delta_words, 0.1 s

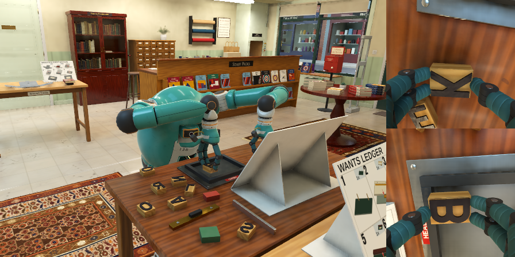R 75 466 1013, 5 100 -7, -56 8 82, 45, tips 0 -32 145, 12 31 147, -12 30 147. L 309 489 1157, 0 100 -2, -65 1 76, 45, tips 0 32 145, 12 -31 146, -12 -31 146. Base. Camera 529, 1 30 95, 100 -2 0

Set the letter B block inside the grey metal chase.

R left 1 down 9 near 1 tipaway 0 close 15t500516496i500487497m500487497 L left 3 up 33 near 1 tipaway 0 close 15t500483496i500513497m500513497
